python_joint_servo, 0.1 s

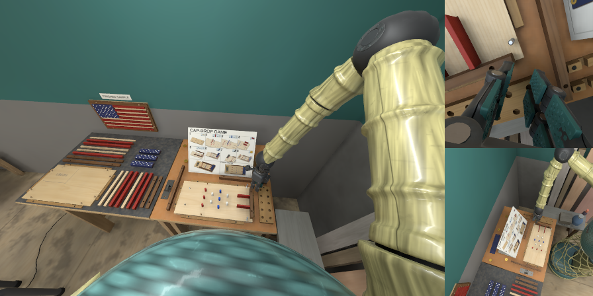R joints 120 6 18 118 -81 -19 28, 591 -114 924, 0 0 -100, 82 -57 0, 25. Torso joints 834. Base. Camera 130 10 1683, 69 11 -72, 16 -99 0
arm.servo_j([2.087, 0.113, 0.315, 2.060, -1.406, -0.334, 0.491])
arm.gripper.move(0.025)
torso.move(0.834)
base.move(0.000, 0.000, 0.000)

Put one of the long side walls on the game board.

arm.servo_j([2.038, 0.186, 0.392, 1.978, -1.349, -0.443, 0.075])
